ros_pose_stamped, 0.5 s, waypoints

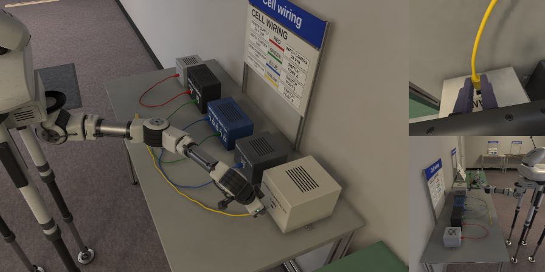R 821 -480 57, 52 1 -86, -2 100 0, 14. Base. Camera 376 -1055 999, 29 70 -66, 92 -38 0
pose: {position: {x: 0.8212, y: -0.4800, z: 0.0572}, orientation: {x: -0.008, y: 0.963, z: 0.001, w: 0.268}}
gripper: {position: 0.0138}
base: {forward: 0.0000, left: 0.0000, turn_left: 0.000}

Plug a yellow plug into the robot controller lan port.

pose: {position: {x: 0.8399, y: -0.4821, z: 0.0591}, orientation: {x: -0.009, y: 0.965, z: -0.001, w: 0.261}}
gripper: {position: 0.0000}
base: {forward: -0.0003, left: 0.0000, turn_left: 0.000}
